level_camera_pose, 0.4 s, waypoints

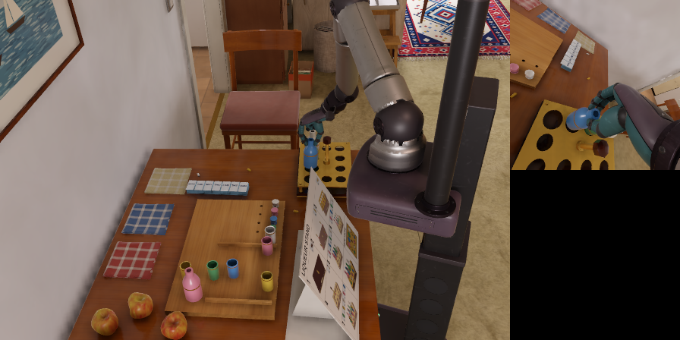R 126 1031 1493, 0 100 0, -93 0 36, 14, tips 15 32 124, 24 61 125, 6 60 125, -10 43 56, -22 42 51. Base. Camera 1200, -4 61 79, 100 7 0
R532758623500600500407500536014t500500500i500500500m500500500r500500500l500500500 B500500500

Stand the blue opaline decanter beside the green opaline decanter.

R532760625500600500407500536001t502514496i498493498m500493497l501499501
